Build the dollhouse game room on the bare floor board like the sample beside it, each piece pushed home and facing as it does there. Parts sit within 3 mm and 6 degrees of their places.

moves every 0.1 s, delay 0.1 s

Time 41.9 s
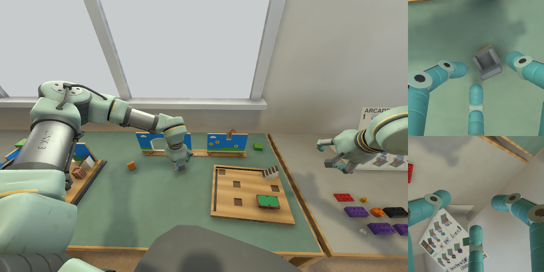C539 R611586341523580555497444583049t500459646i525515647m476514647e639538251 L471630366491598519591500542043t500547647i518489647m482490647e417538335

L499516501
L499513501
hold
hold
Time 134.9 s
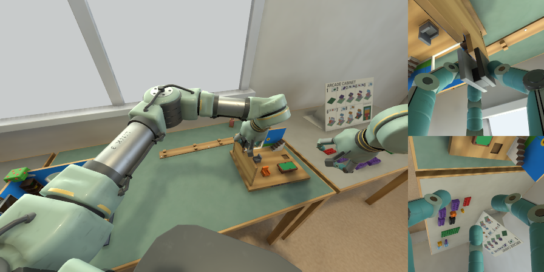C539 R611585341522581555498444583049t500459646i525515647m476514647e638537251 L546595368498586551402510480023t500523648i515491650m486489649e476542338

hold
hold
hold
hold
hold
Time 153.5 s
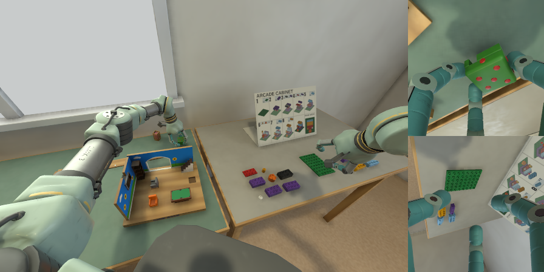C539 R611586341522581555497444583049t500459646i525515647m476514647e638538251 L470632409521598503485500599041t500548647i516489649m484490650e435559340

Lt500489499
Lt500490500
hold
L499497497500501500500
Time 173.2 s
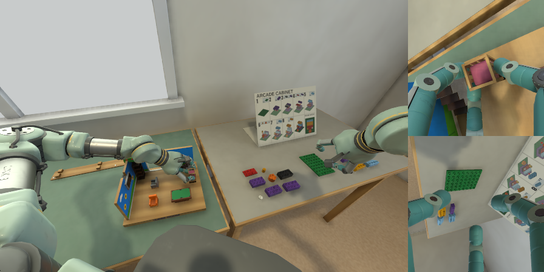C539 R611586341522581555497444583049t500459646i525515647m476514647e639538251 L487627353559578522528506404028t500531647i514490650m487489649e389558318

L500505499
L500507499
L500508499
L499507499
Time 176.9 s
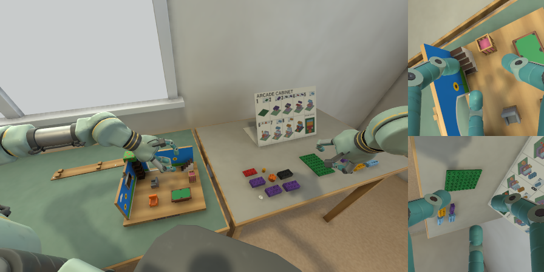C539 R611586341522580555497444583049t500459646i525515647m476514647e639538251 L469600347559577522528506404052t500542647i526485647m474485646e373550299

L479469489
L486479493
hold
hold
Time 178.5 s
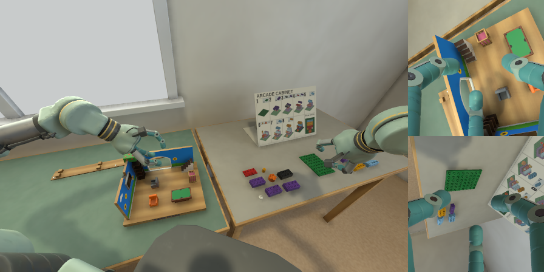C539 R611586341522581555497444583049t500459646i525515647m476514647e639538251 L461588343559577522528506404052t500542647i526485647m474485646e369550290

done
